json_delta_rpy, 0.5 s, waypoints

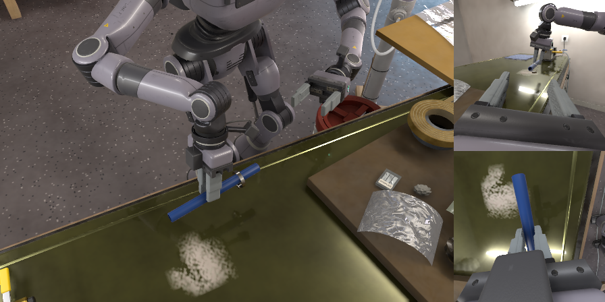R 471 -488 100, 17 -20 -96, -97 14 -20, 20. L 457 -154 130, 17 -98 7, -97 -18 -18, 70. Camera 853 -781 783, -49 44 -76, 67 74 0

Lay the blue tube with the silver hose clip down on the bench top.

{"right": {"position": {"x": -6.8, "y": -74.5, "z": -44.3}, "rotation": {"roll": 1.5, "pitch": 6.2, "yaw": -8.7}, "grip": 0.00}, "left": {"position": {"x": 0.0, "y": 0.0, "z": 0.1}}}
